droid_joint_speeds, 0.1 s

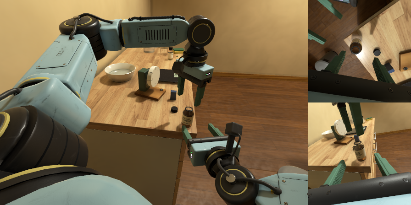R joints 99 -10 -122 103 -12 -50 -55, 379 260 68, 49 84 -21, 86 -50 0, 74. L joints 114 64 -107 104 100 -92 37, 428 353 120, 1 1 -100, 3 100 1, 70. Torso joints 220. Camera 73 71 399, 49 66 -57, 81 -59 0

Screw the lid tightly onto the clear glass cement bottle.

[-0.40, -0.09, 0.14, -0.48, -0.08, 0.25, -0.27, 0.33, 0.06, 0.10, -0.14, -0.19, -0.04, 0.02, 1.15, 0.36, 0.017]
